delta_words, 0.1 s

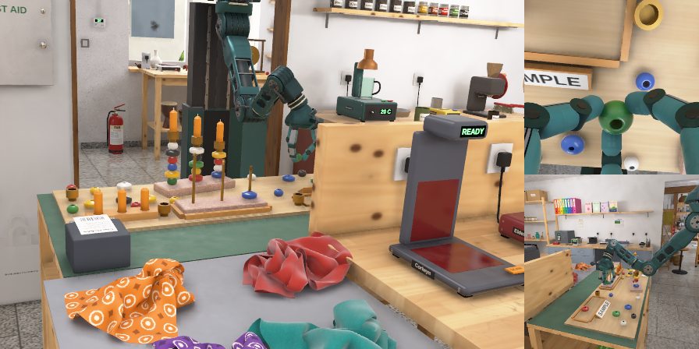R 136 384 1700, 0 100 0, -100 0 -2, 24, tips 0 -17 151, 19 11 152, -19 11 152. Base. Camera 525, 2 26 97, 100 -6 0

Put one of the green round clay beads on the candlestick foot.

R left 33 up 10 near 24 cw 9 close 15t500508496i482491491m516494492 B500500500
